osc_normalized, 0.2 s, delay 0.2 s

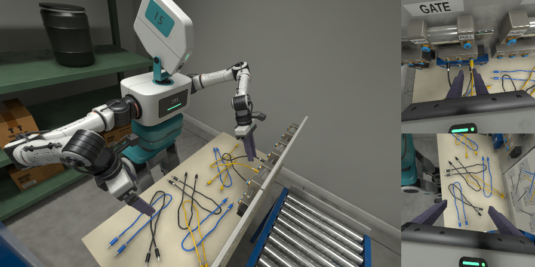R 374 -401 249, 12 39 -91, 96 -30 0, 128. L 570 74 211, 49 1 -87, 4 -100 1, 28. Base. Camera 672 -615 764, -40 70 -59, 81 58 14

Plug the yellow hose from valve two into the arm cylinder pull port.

[0.000, 0.000, 0.000, 0.000, 0.000, 0.000, -1.00, -0.155, 0.268, -0.097, 0.016, -0.007, 0.374, 0.48, 0.000, 0.000, 0.000]
